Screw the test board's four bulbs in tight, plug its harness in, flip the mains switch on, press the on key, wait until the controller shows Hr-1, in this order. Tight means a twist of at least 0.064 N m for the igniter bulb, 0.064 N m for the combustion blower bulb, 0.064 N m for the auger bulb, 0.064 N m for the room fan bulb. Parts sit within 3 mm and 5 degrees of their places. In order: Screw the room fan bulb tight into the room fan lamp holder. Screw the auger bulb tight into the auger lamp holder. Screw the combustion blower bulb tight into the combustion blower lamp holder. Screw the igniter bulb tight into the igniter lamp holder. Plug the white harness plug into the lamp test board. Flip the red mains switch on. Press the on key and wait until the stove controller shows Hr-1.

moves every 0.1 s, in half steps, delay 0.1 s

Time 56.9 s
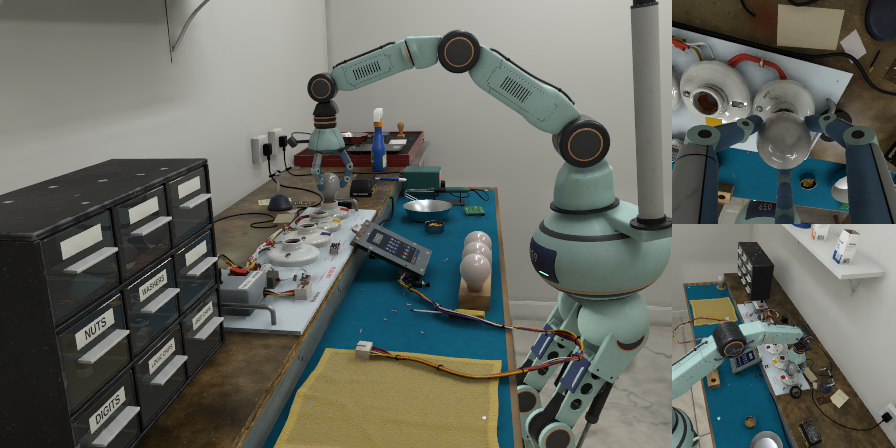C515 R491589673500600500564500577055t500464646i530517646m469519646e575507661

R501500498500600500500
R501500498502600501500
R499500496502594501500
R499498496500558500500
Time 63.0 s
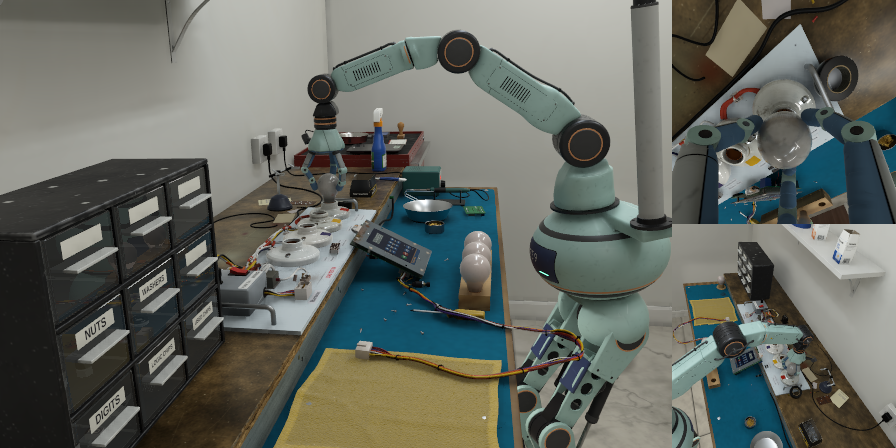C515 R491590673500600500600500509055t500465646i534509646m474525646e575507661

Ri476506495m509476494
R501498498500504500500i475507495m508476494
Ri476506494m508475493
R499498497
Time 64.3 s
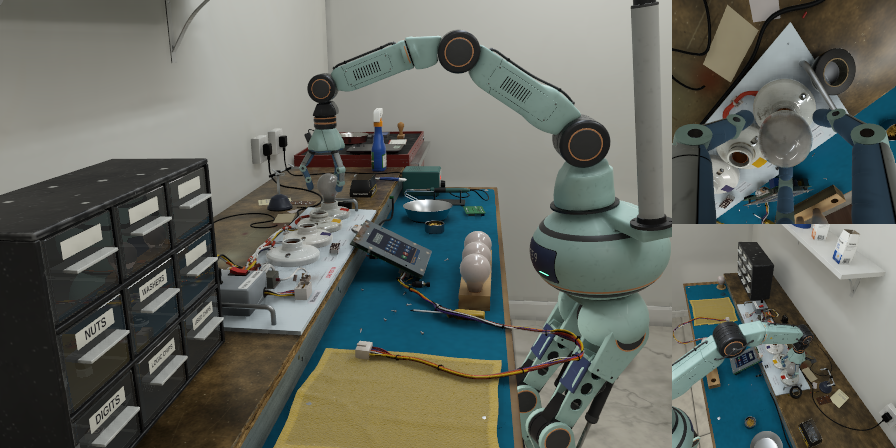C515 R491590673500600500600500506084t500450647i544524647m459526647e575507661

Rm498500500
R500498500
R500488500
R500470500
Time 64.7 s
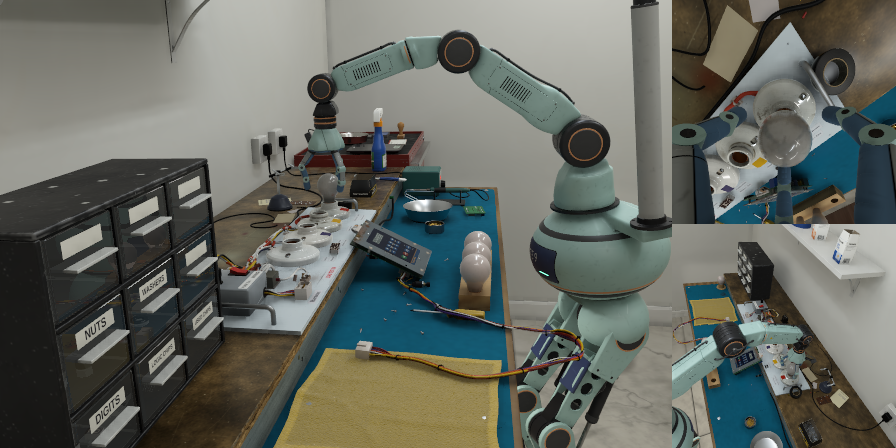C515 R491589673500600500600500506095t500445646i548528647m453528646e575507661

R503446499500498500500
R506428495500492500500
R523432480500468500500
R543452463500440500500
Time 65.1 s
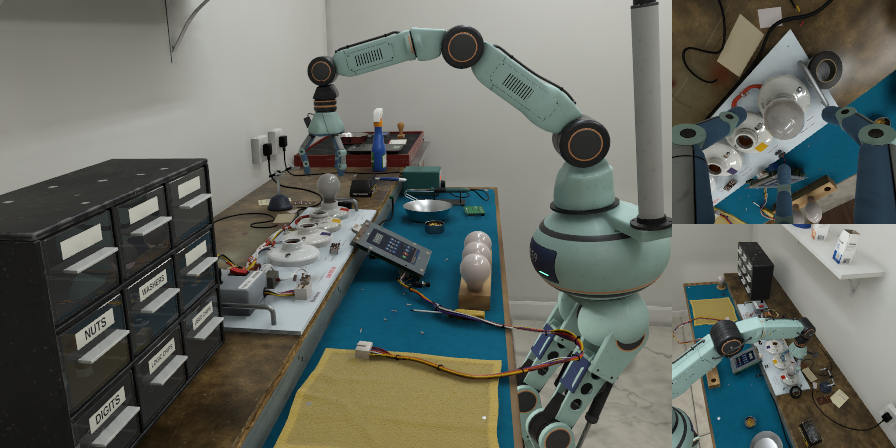C515 R493576671500600500599500516095t500445646i548528647m453528646e578502659

R557474453500422500500
R560496450500416500500
R560506448501412498500
R560506448501414498500
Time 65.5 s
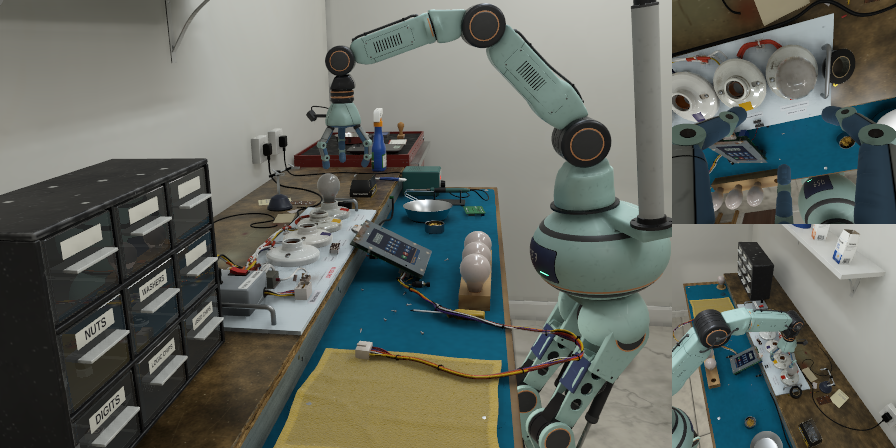C515 R505573660500600500572500570095t500445646i548528647m453528646e590490654

R562506448498412499500
R562506448498412499500
R560506448501414498500
R560508448501412498500
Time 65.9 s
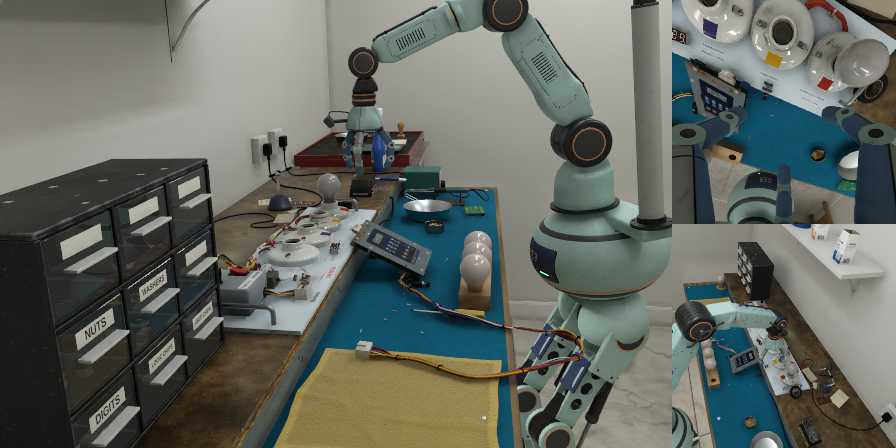C515 R518574649499600501514500599095t500445646i548528647m453528646e601483650

R562508448499412497500
R562510448499414497500
R560510448498414499500
R560512448498412499500
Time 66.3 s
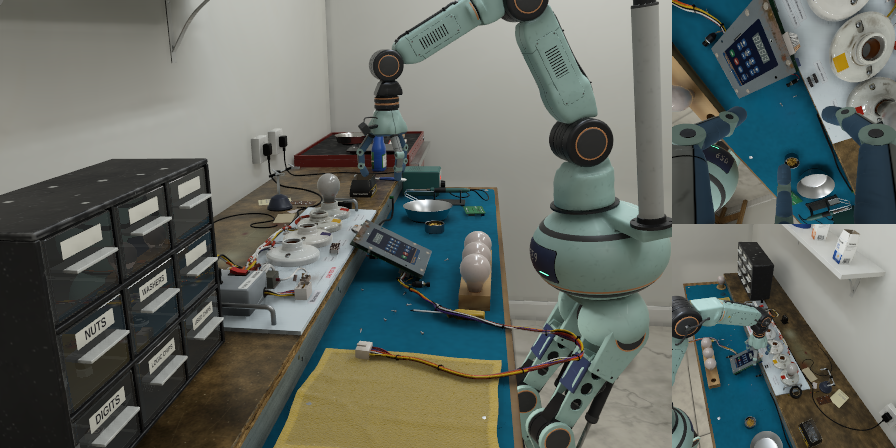C515 R530576639500600500459499591095t500445646i548528647m453528646e608479648

R562514448501412498500
R560516450501414498500
R560518450499414497500
R560520448499414497500
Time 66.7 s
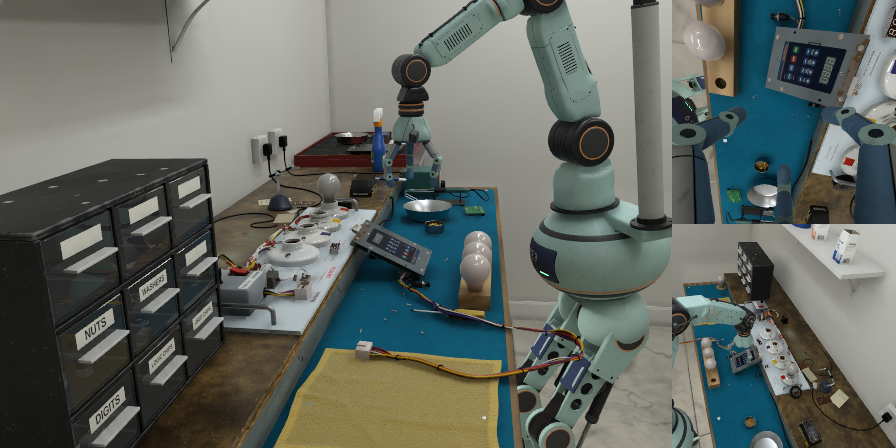C515 R544580626500600501408499540095t500445646i548528647m453528646e618475646

R560522448498412499500
R560526448498412499500
R562528448499412497500
R560530450501414498500
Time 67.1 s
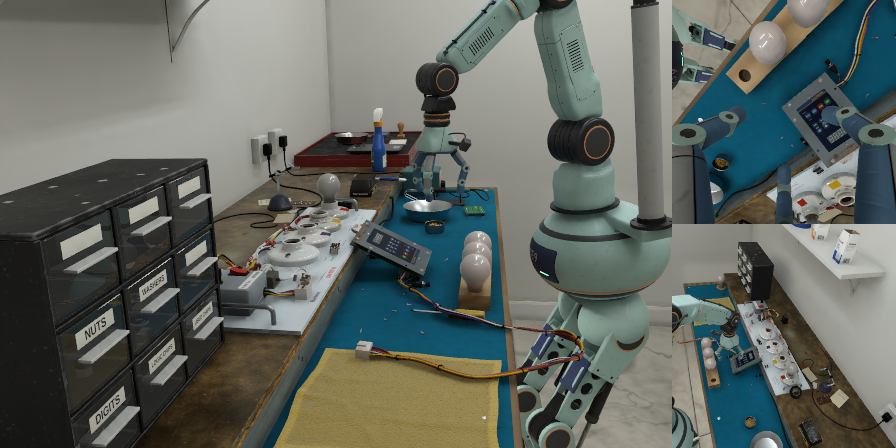C515 R556585616499600500402500483095t500445646i548528647m453528646e623473645

R560532450500414500500
R560532450498414499500
R557530453499422497500
R548526461499434497500
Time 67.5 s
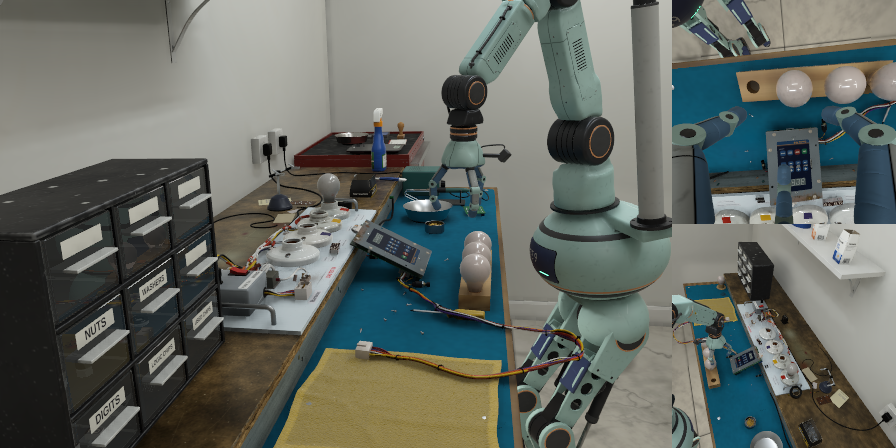C515 R570592603500600500436500423095t500445646i548528647m453528646e625473642

R532518470498450499500
R521510481500470500500
R509504492500488500500
R503502499
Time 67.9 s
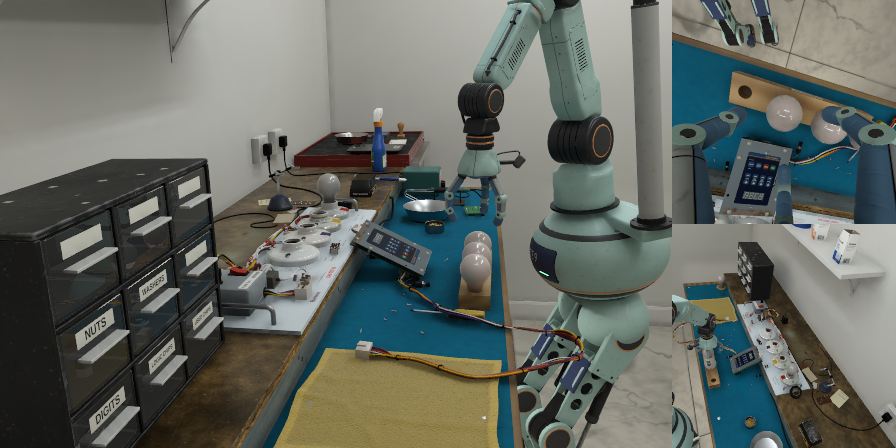C515 R575595599499600500458500409095t500445646i548528647m453528646e625473641

hold
hold
hold
R500510500t500505500i496497500m504497500
R500520500
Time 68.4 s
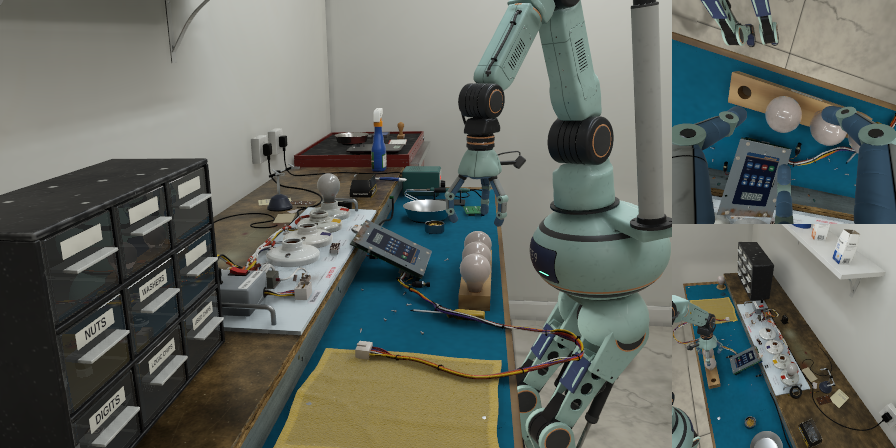C515 R575596599499600500458500409093t500446646i548527647m453527646e624473640

R500536500t500505500i496498500m505497500
R500548500500498500500t500505500i496498500m504498500
R500552500t500505500i496498500m505498500
R500550500t500505500i496498500m504498500
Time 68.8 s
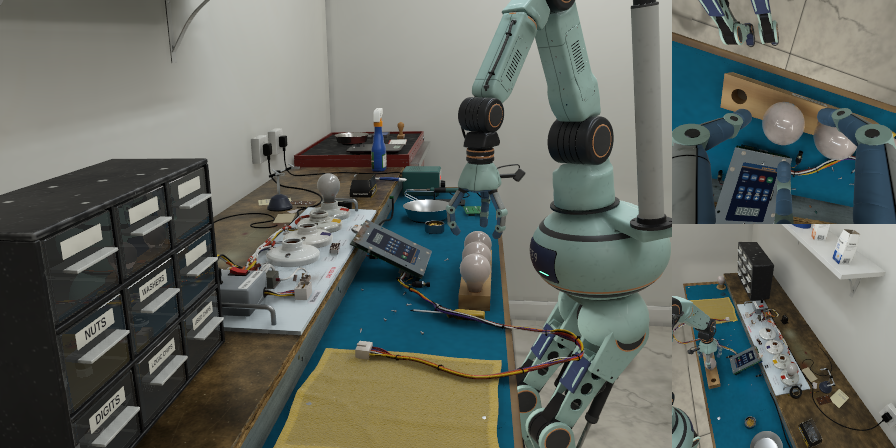C515 R576605599500600500459500409081t500453646i543525647m458524646e619476636

R500538500t500505500i496498500m504497500
R500526500t500505500i496497500m504497500
R500512500t500505500i496497500m504497500
Rt500505500i496497500m504498500
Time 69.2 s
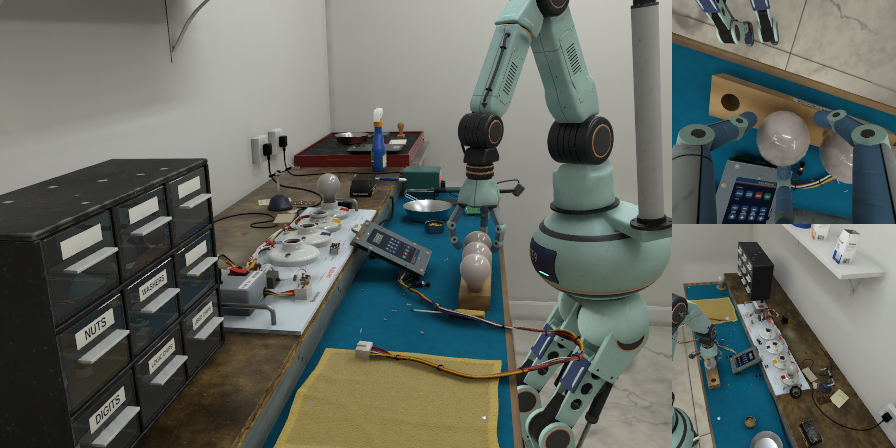C515 R576611599500600500459500409070t500459646i538522647m463521646e615478633

Rt500505500i495498500m504498500
Rt500505500i495498500m504498500
Rt500505500i495498500m504498500
Rt500502500i495497500m504498500
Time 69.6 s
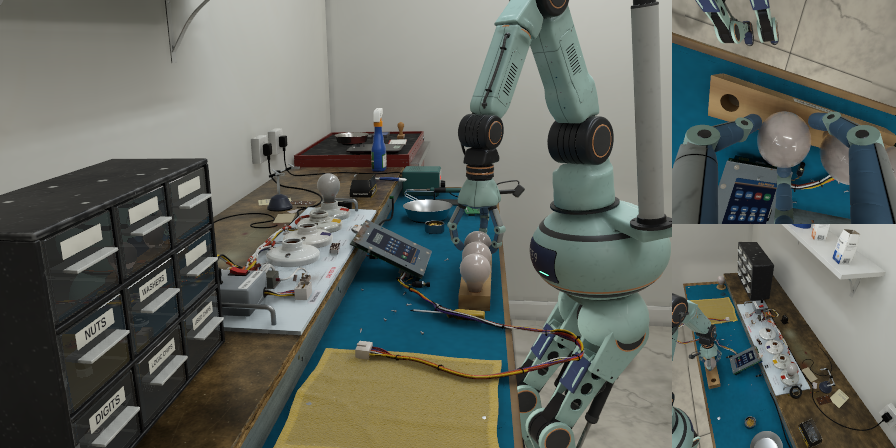C515 R576611599500600500459500409060t500464647i533519647m467520647e615478633

Rt500499500i495497500m499500500
Rt500503499i497498499m503498499
Rt500509498i491495497m510494497
Rt500515496i486492495m517490495
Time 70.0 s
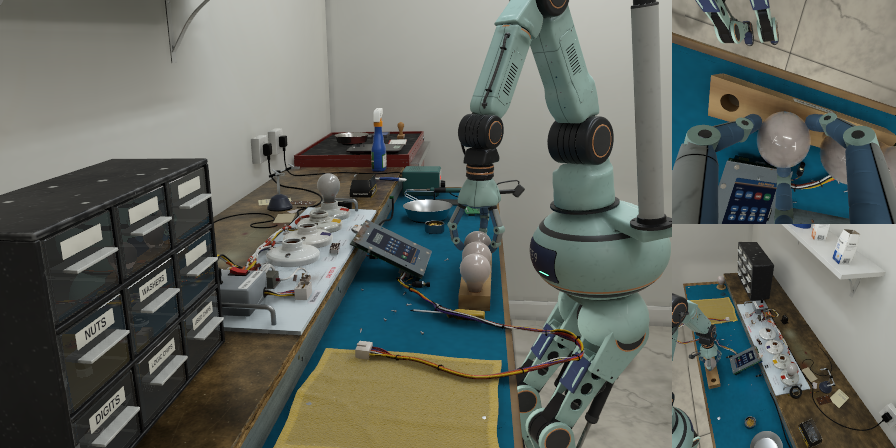C515 R576611599500600500459500409057t500465646i531518647m467519646e615478633

Rt500515496i484490494m518490494
hold
R500498500
R500488500m517489495
R500472500
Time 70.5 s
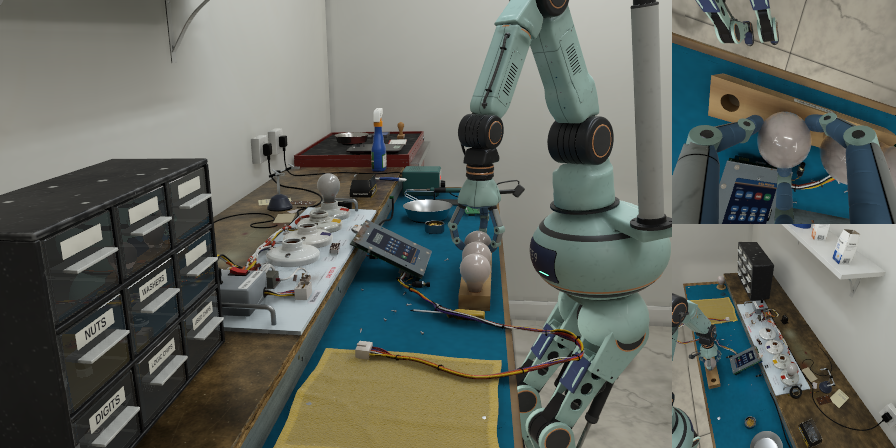C515 R576611599500600500459500409056t500465646i531518646m468519646e615478633

R500448500
R497426501
R490414505500496500500
R480414510501488498500
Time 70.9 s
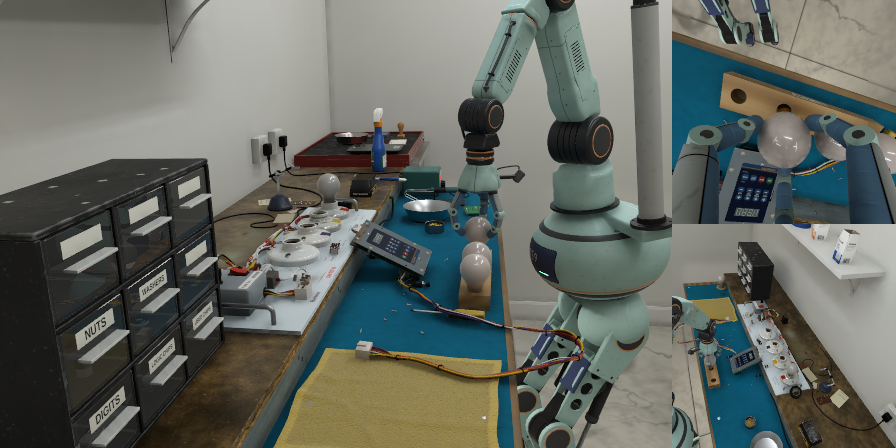C515 R575600599499600500458500409056t500465646i531518646m468519646e622475638

R458418520501474498500
R439430529500462500500
R419446538500452500500
R407456544500444500500
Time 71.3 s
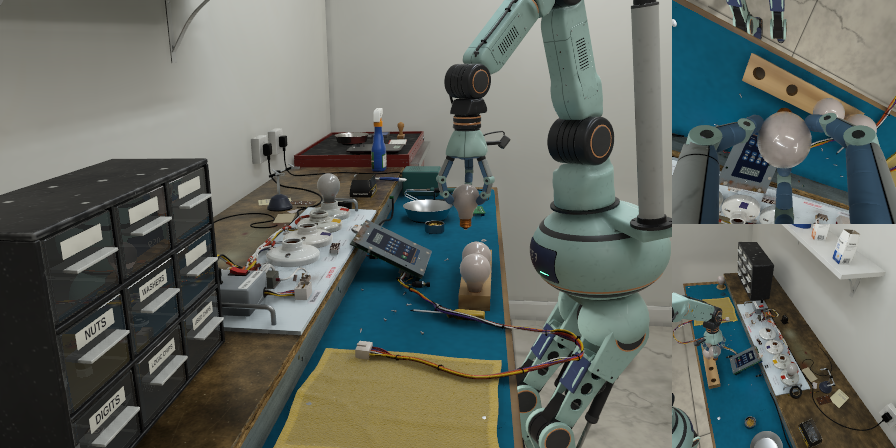C515 R565581604500600499480499402056t500465646i531518646m468519646e626472644

R401466549502440501500
R399472548502438501500
R399480548502438501500
R397484549500438500500
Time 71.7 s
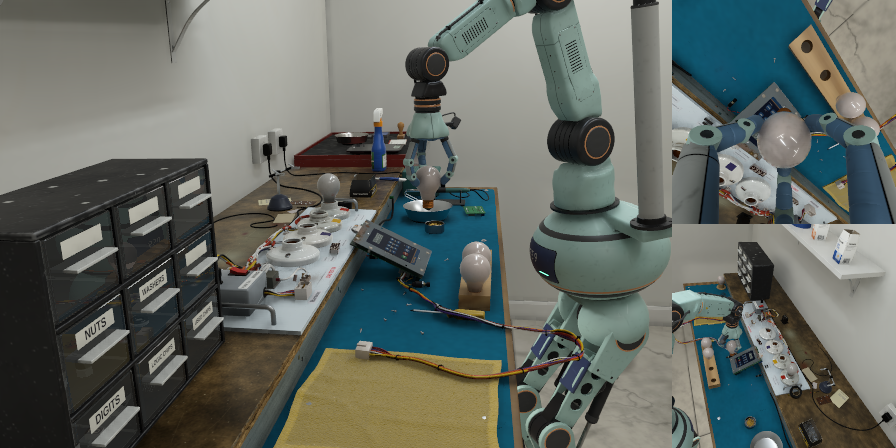C515 R546575613500600500519500402056t500465646i531518646m468519646e619475643

R394488551500436500500i484492495m516488495
R394492551501436503500
R396496551501436503500
R396500551499436502500
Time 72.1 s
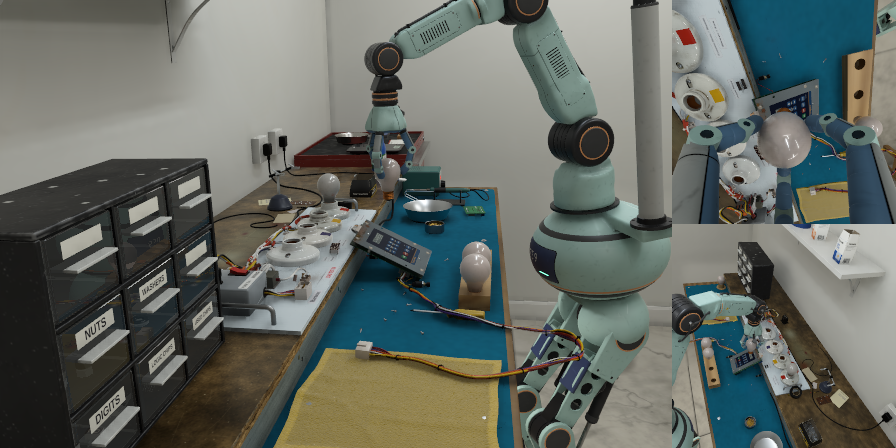C515 R521572626501600500566499425056t500465646i530518646m467518647e600484643

R394502551499436502500
R397502547501438503500
R409502543501444503500
R426500536500454500500
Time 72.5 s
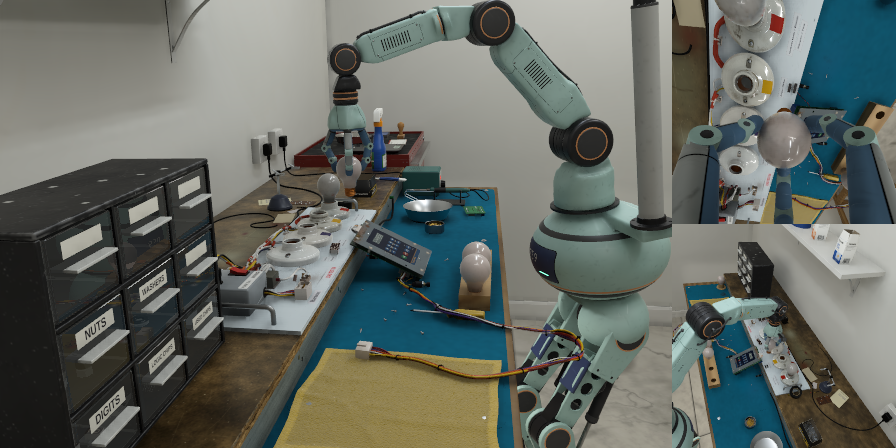C515 R501572636500600500590499457056t500465646i530518646m467518647e587493645

R449500524500466500500i485490495m517489494
R468500515499480502500
R486500506
R496500501501498503500
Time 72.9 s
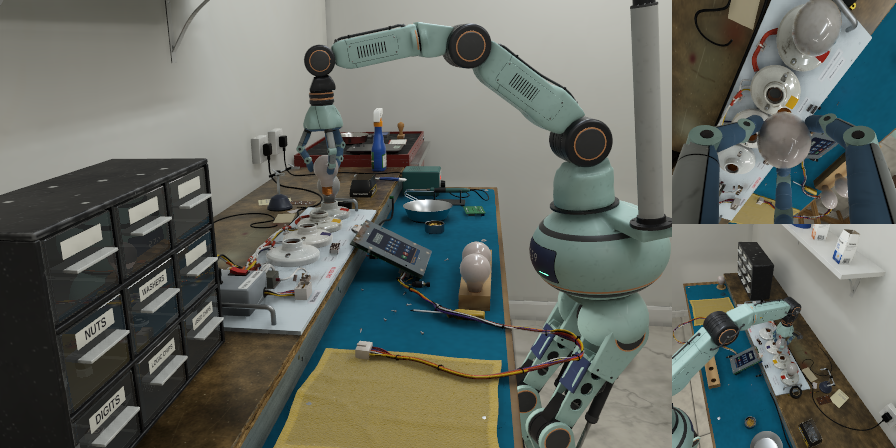C515 R490572642501600500598499482056t500465646i530518646m467518647e576504647

hold
hold
hold
R495504503
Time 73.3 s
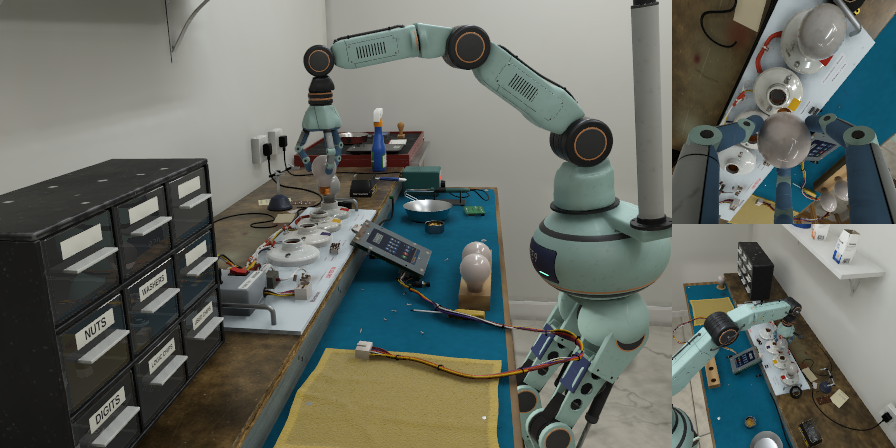C515 R489572642500600500599500483056t500465646i530518646m467518647e576504647

R487510507
R479522512
R477534514
R482542509
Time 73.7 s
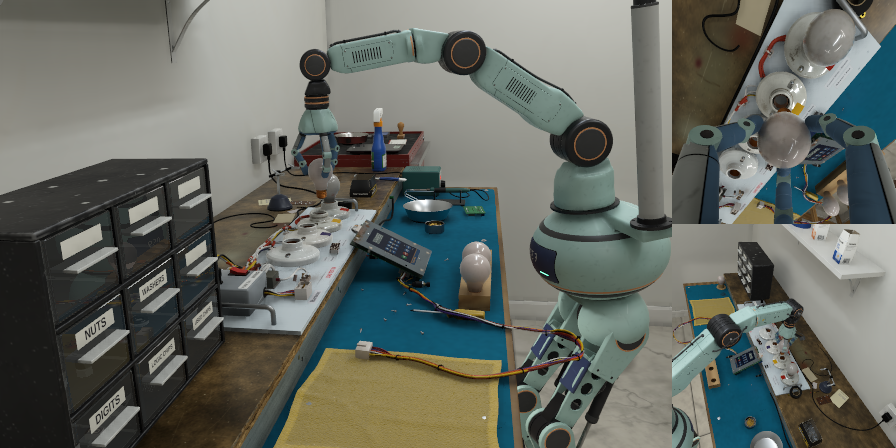C515 R485576644500600500599500483056t500465646i530518646m467518647e572509648

R492542504
R499536502
R500530500
R500526500
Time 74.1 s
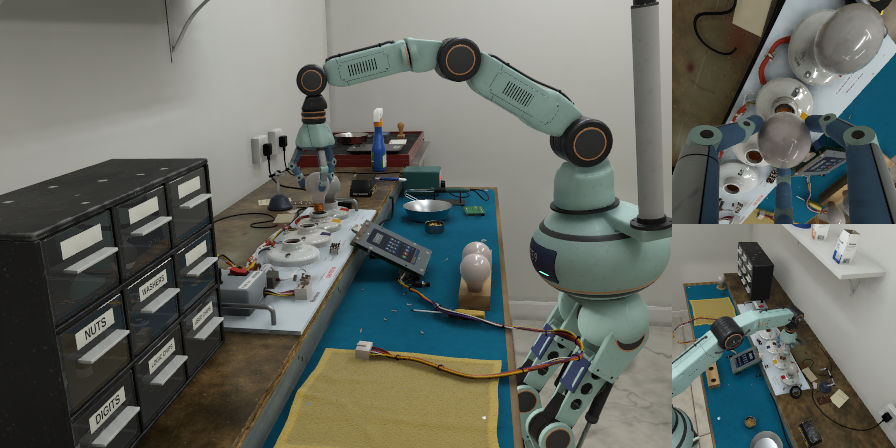C515 R484584645500600500599500483056t500465646i530518646m467518647e571511648

R500522500
R500520500
R500516500
R498510499
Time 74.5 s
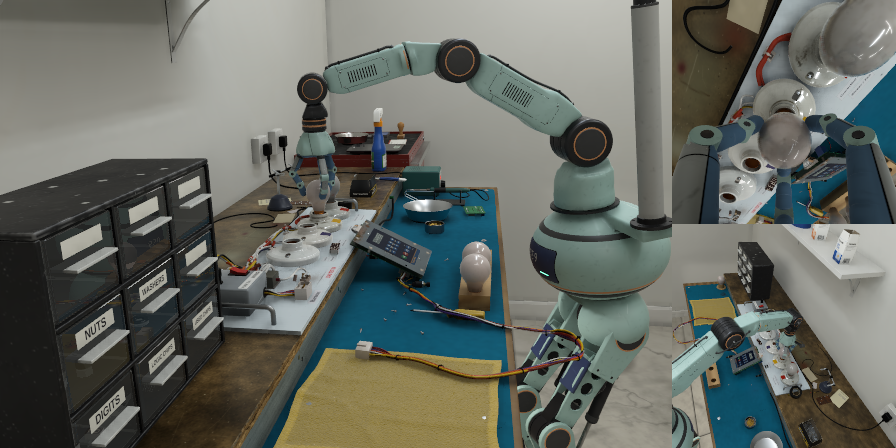C515 R484588645500600500599500483055t500466646i530518646m468518646e571512648

R498510499
hold
hold
R498510499500530500500
R498510499500560500500
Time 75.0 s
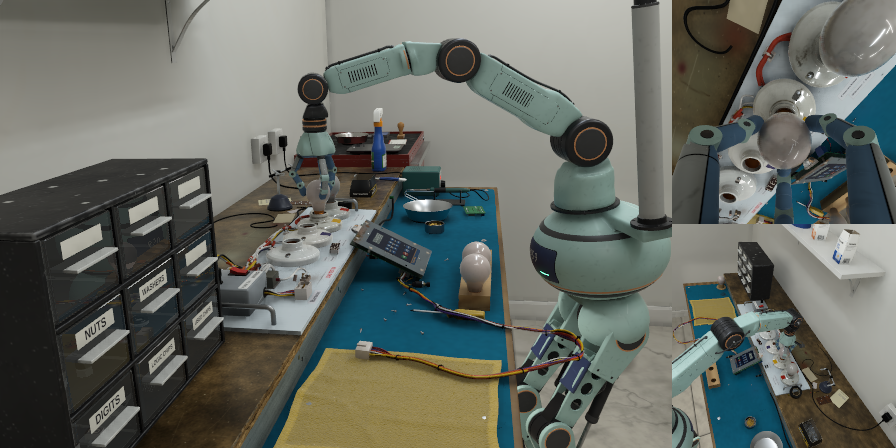C515 R484588645499600500597501475055t500466646i530518646m468519646e571512648

R498510499500582500500
R498510499500594500500
R498510499500600500500
R498510499498600499500
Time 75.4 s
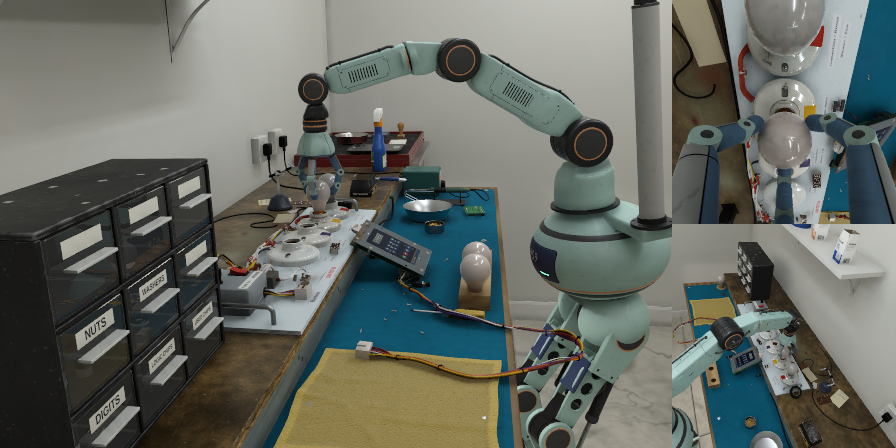C515 R485588645499600500568501427055t500466646i531518646m468519646e571512648

R496510499498600499500
R496508499501602498500
R496508499501602498500
R496508499500602500500
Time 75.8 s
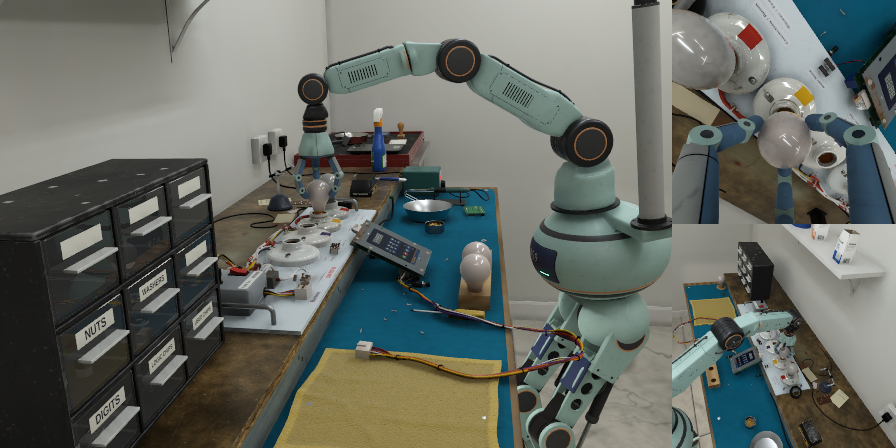C515 R485588645500600500491500400055t500465646i532517646m469519646e571512648

R496508499500602500500
R496508499500602500500
R496508499500602500500
R496508499500600500500
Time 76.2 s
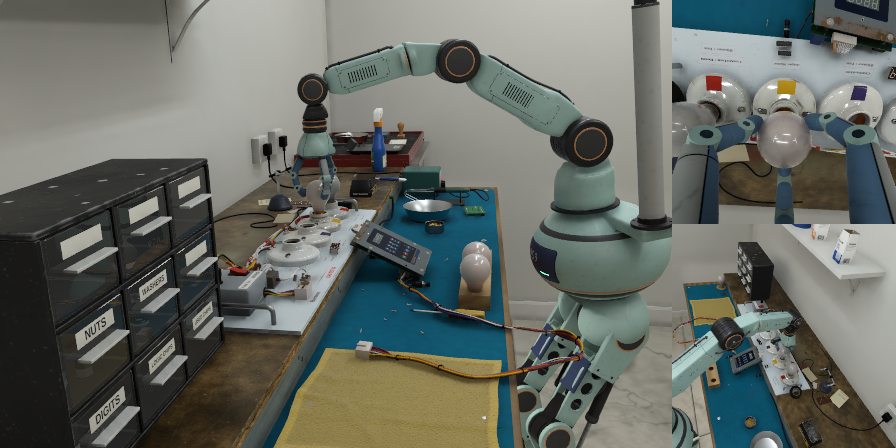C515 R485588645500600500426500433055t500465646i532516646m469518646e571512648

R496508501500602500500i483493495m514489495
R497508501500602500500
R497508501502600501500
R497506501502600501500
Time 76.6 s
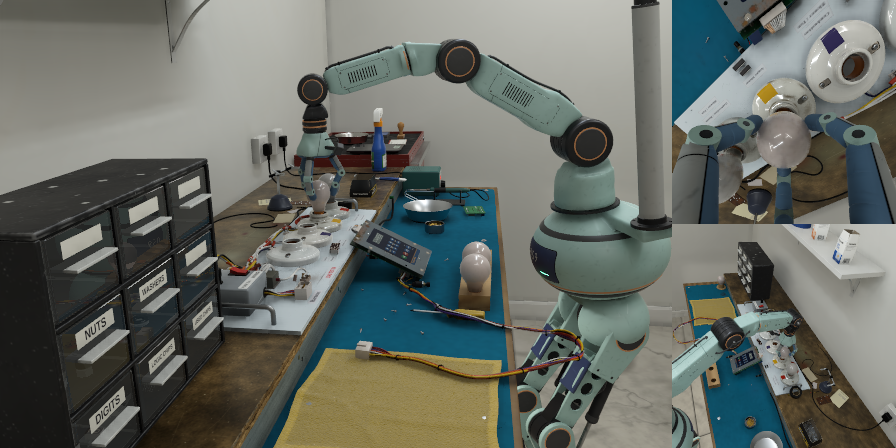C515 R485588645500600500400500501055t500465646i531517646m469518646e571512648

R497506501500602500500
R497506501499604502500
R497506501502600501500
R497506501500600500500
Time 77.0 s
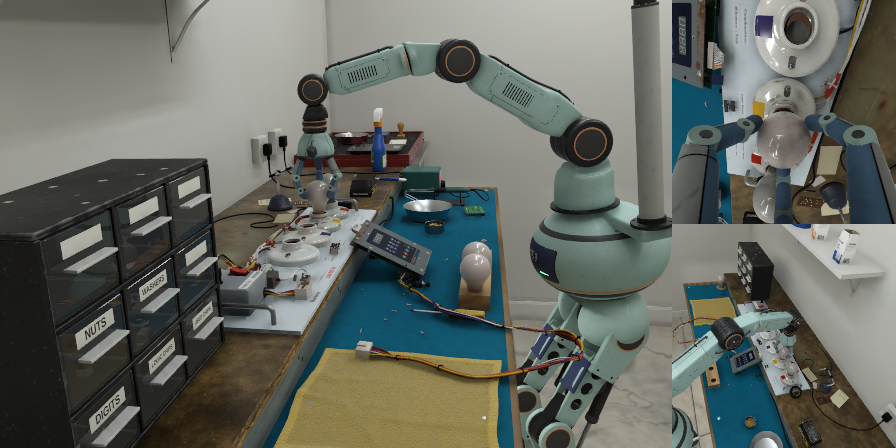C515 R485588644500600500427500569055t500465646i530517646m468518646e571512648

R497506501500602500500
R499506502500602500500
R500506500502602501500
R500506500502600501500
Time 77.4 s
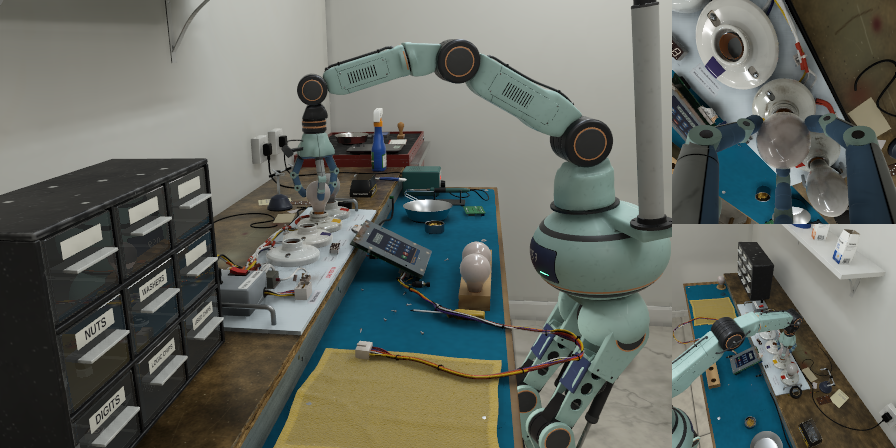C515 R484588645500600500494500600055t500465646i530518646m467518646e571512648

R500506500500600500500
R500504500500602500500
R500504500500602500500
R500504500500602500500
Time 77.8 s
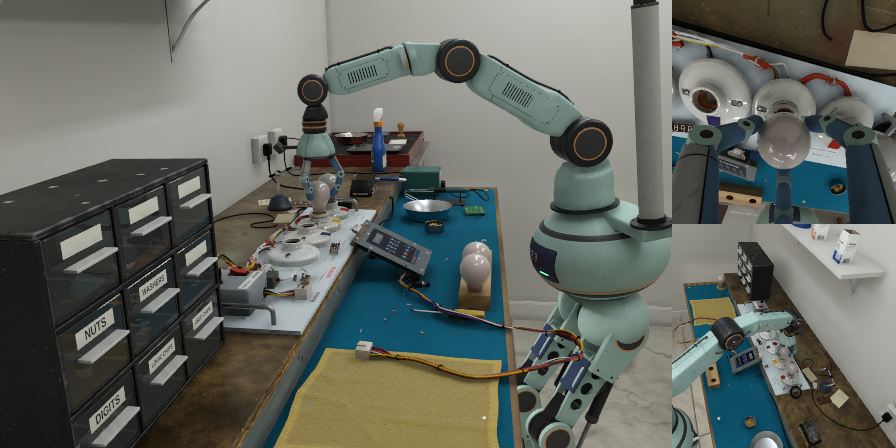C515 R484589645499600500556501583055t500465646i530518646m467518646e571512648

R501504498501600498500
R501504498501596498500
R501504498500562500500i485490495m516489495
hold
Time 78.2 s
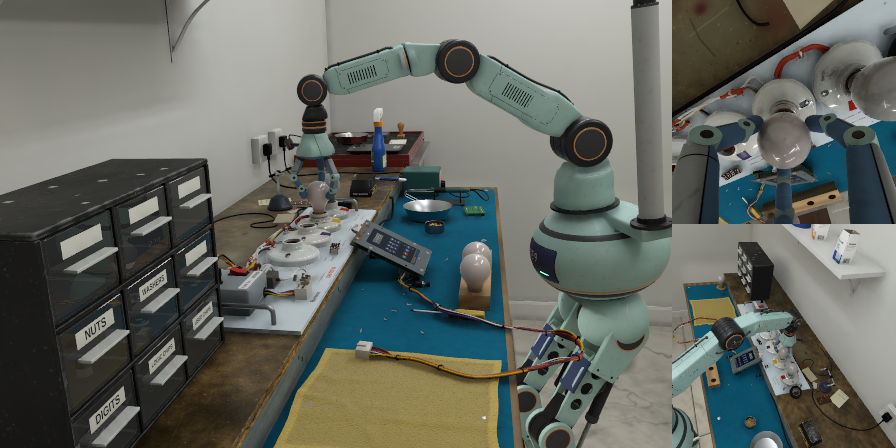C515 R484589645500600500597501526055t500465646i530518646m468518646e571512648

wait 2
Rt500507498i492495498m508494498
R501504498501498498500t500499500i499500500m500499500
Rt500498500i502501500m498501500
R501504498500492500500t500496500i503502500m496502500
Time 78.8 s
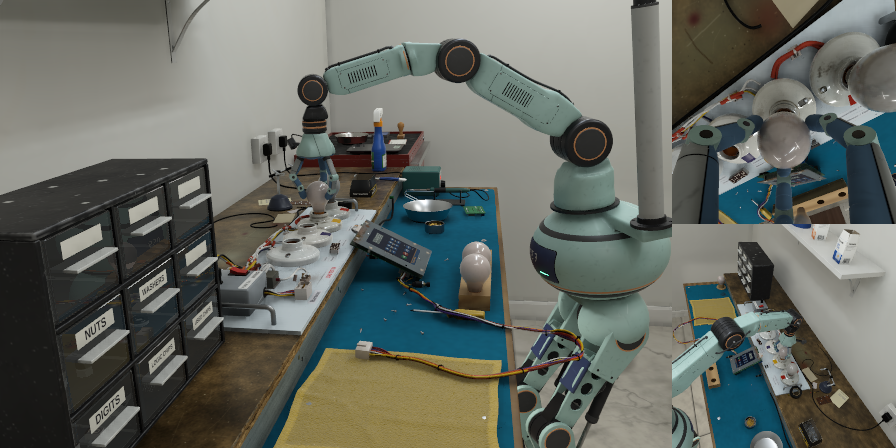C515 R484589645500600500597500525058t500464646i532518646m467519646e570512648

R501502498500468500500t500496500i503502500
R500500500500442500500t500497500m498501500
R500500500500420500500t500498500i502501500m500501500
R500500500500406500500
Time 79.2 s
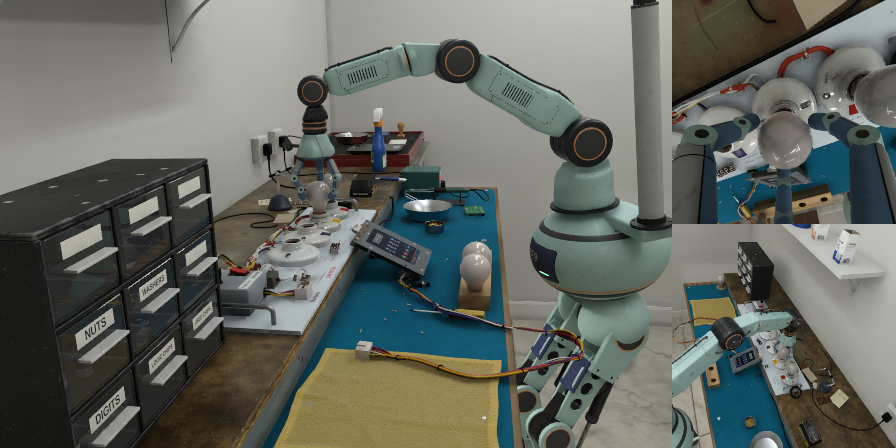C515 R484589644500600500588500547065t500460646i534520646m464520646e571512648

R500500500500402500500t500499500
R500500500500402500500t500499500
R500500500501398498500
R500500500501398498500
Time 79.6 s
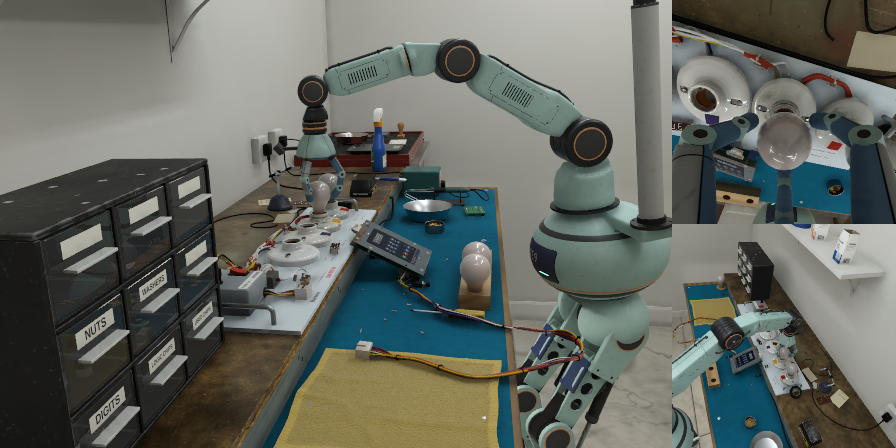C515 R484589645500600500536500593066t500459646i535520646m465521646e571512648

R500500500498398499500
R500500500498400499500
R500500500500402500500
R500500500500400500500
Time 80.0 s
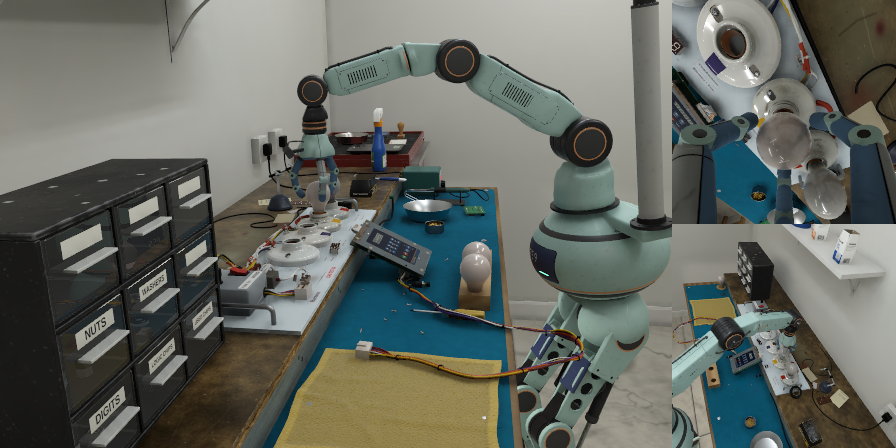C515 R484589645500600500454500589066t500459646i535520646m465521646e571512648

R500500500500400500500
R500500500501402498500
R500500500501400498500
R500500500500400500500
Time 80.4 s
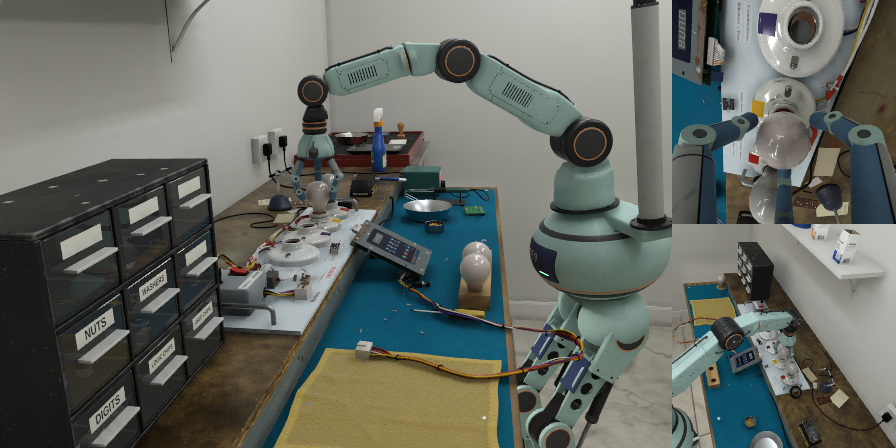C515 R484589644500600500406500535066t500459646i535520646m465521646e570512648

R500500500498400499500
R500500500498398499500
R500500500500398500500
R500500500500406500500
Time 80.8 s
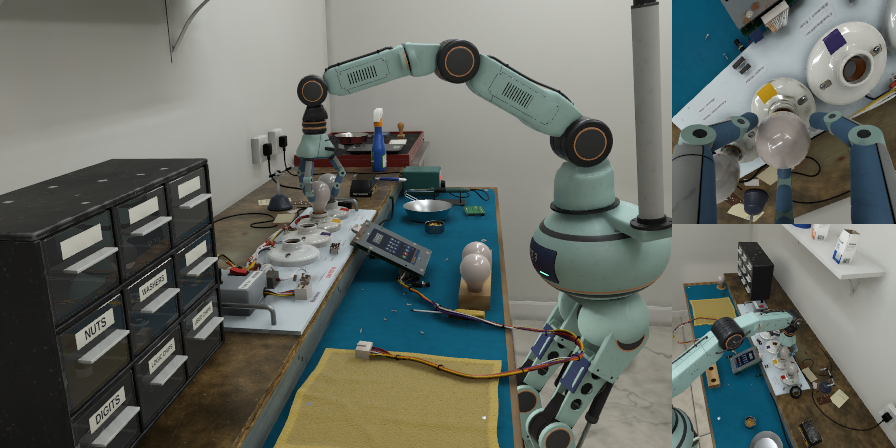C515 R484589644500600499408500461066t500459646i535520646m465521646e571512648

R500500500500442500500
R500500500500480500500
hold
R500500500
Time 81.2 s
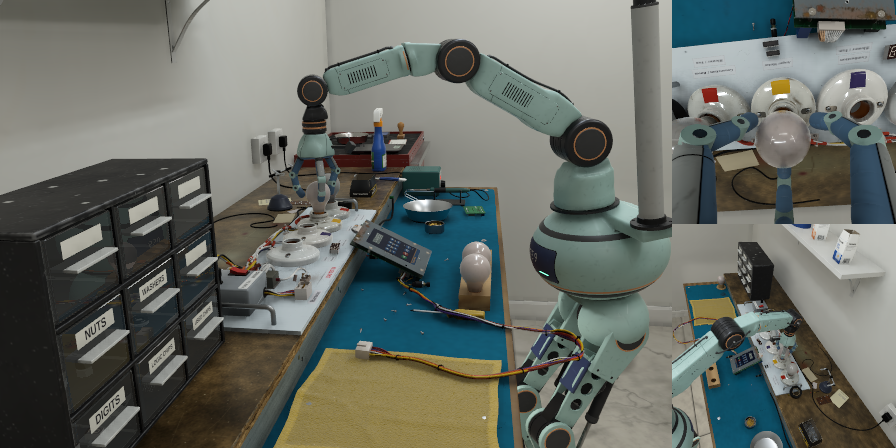C515 R484589644500600500427500432066t500459646i535520646m465521646e571512648

Rt500505500i496498500m503498500
hold
R500500500500502500500i496498500m503498500
Rt500499500i496498500m503498500
R500500500500508500500i496498500m503498500
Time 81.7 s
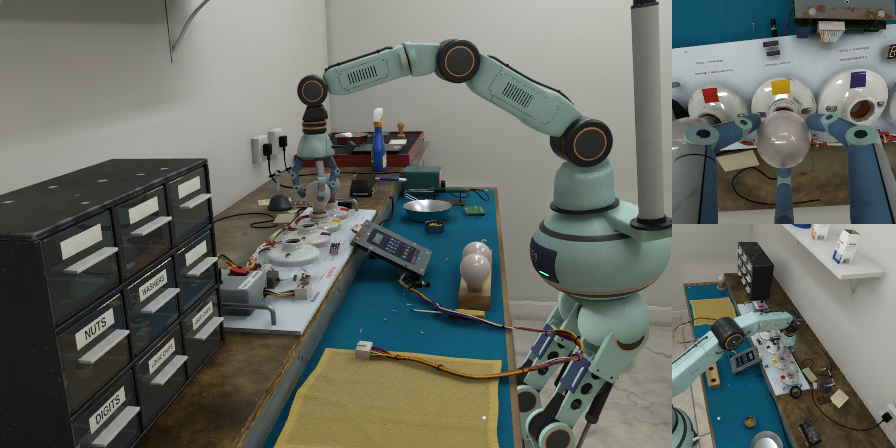C515 R484589645500600500426500432060t500462647i532519646m467519646e571512648

R500500500500532500500i501500500m503498500
R500500500500558500500t500503500i497498499
R500500500500580500500t500509498i490495497m509495498
R500502500500592500500t500513497i484491495m515491495
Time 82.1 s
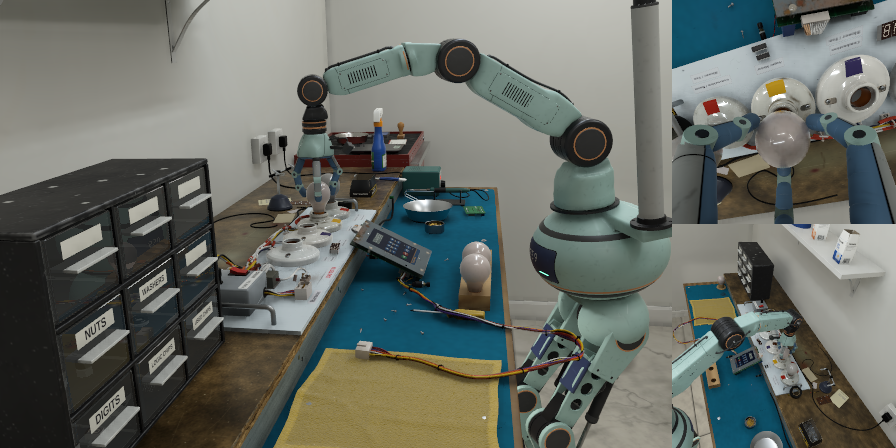C515 R484589644500600500413500451059t500461647i532518647m468518646e571512648

R500502500500598500500t500514496i483490494m517490494
R500500500500602500500
R500500500500600500500
R500500500500600500500
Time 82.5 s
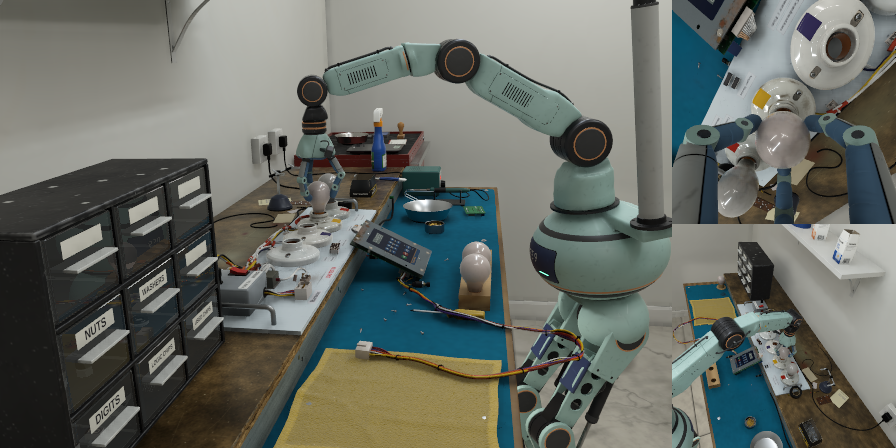C515 R484589645500600500404500529055t500463646i530517646m469518646e570512648

R500500500500600500500
R501500498500600500500
R501500498502602501500
R501500498502600501500
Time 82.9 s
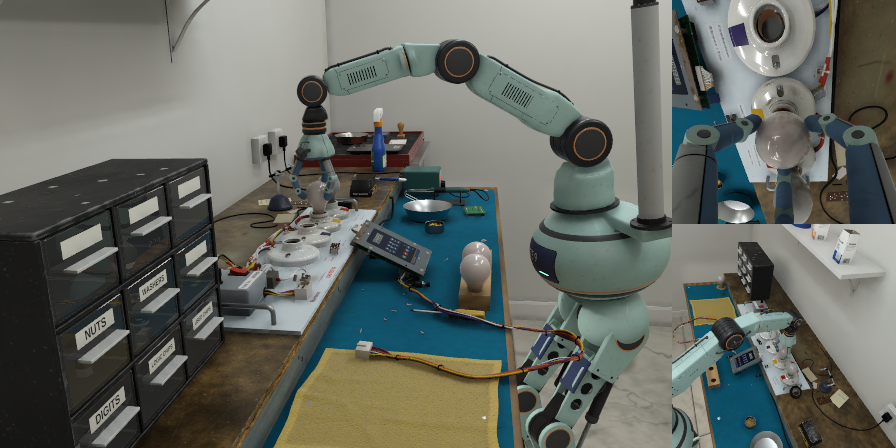C515 R484589645500600500442500582055t500463646i530517646m469518646e570512648

R501500498500600500500
R501500498500598500500
R499500497500600500500
R499500497499600502500
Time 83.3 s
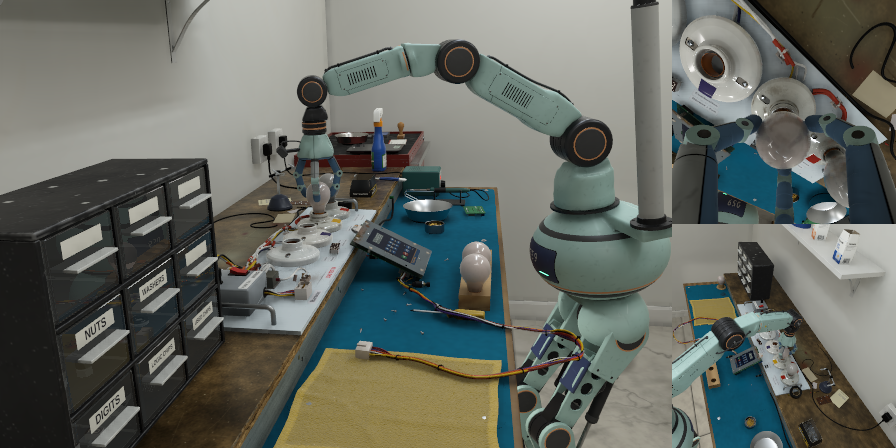C515 R485589645500600500521500598055t500464646i530518646m470518646e570512648

R499500497499600502500
R499500497500600500500
R499500497500600500500
R499500497502594501500
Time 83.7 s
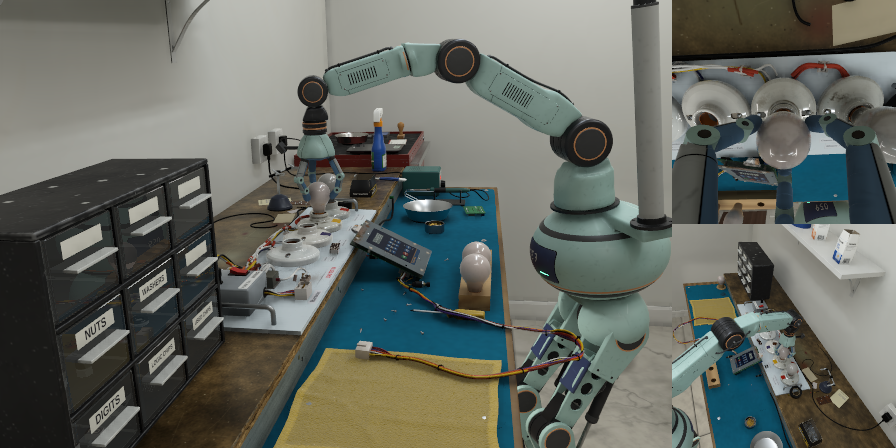C515 R485589645500600500582500557055t500464646i530518646m470519646e571512648

R499500497502558501500
R499500497500522500500
hold
hold
